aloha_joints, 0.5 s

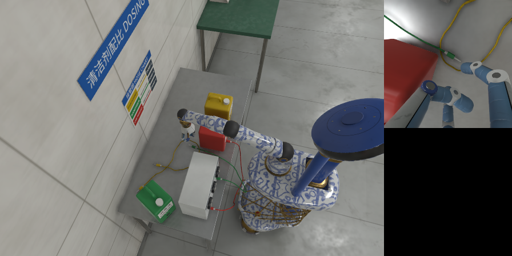R joints -7 57 -27 59 23 76 -6, 635 -57 966, -12 2 -99, 97 -19 -12, 45, tips 0 28 103, 28 16 146, -28 16 147. Torso joints 584. Base. Camera 250 784 2559, 21 -49 -85, -96 -29 -8
[-0.125, 0.999, -0.480, 1.021, 0.406, 1.327, -0.112, 0.32, 0.000, 0.028, 0.103, 0.028, 0.016, 0.146, -0.028, 0.016, 0.147, 0.584, 0.000, 0.000, 0.000]

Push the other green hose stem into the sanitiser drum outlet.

[-0.045, 1.240, -0.428, 0.807, 0.422, 1.356, -0.092, 0.32, 0.000, 0.028, 0.103, 0.028, 0.016, 0.146, -0.028, 0.016, 0.147, 0.584, 0.000, 0.000, 0.000]
